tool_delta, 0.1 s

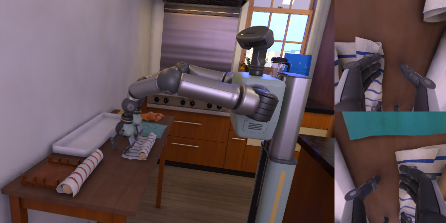R -169 521 1294, -13 99 2, 98 13 -14, 42, tips 0 -31 145, 23 29 147, 0 29 147, -23 29 147. L -190 522 1123, -14 99 2, -98 -15 14, 42, tips 0 31 145, 23 -29 147, 0 -29 146, -23 -29 147. Base. Camera 545, 2 27 96, 100 -8 0

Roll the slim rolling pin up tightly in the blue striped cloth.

R500501498500500500499t500500500i500500500m500500500r500500500 L500500498500500500501t500500500i500500500m500500500
